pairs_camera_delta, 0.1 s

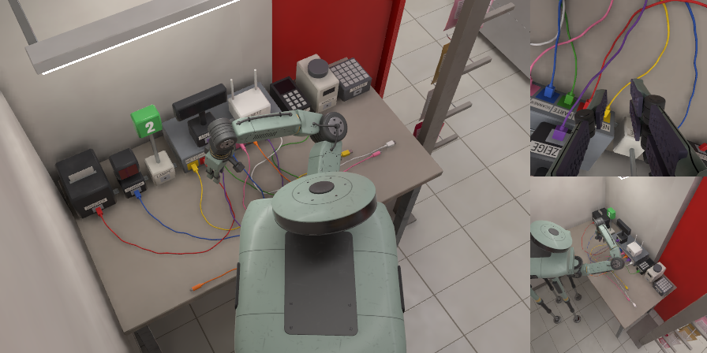R -152 -13 1912, -13 44 89, -57 70 -43, 27. Base. Camera 1771, -1 -54 -84

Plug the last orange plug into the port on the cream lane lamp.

position x=-9 y=+51 z=-13 rotation rx=-1.0 ry=-5.1 rz=-8.9 | base forward=+0 left=+0 turn_left=+0.0
